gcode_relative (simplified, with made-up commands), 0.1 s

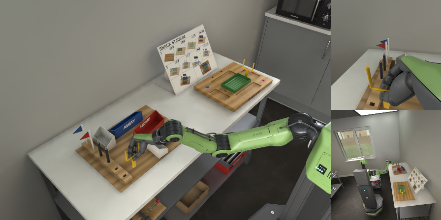R 663 -530 990, 57 2 -82, 12 -99 5, 3, tips 15 38 124, 22 55 126, 4 56 125, -13 50 122. Base. Camera 1023 179 1917, -45 -61 -65, -80 60 0

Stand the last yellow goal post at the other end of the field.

G91 G1 X-1.7 Y0.1 Z0.1 A0.0 B0.0 C0.0 S0.0
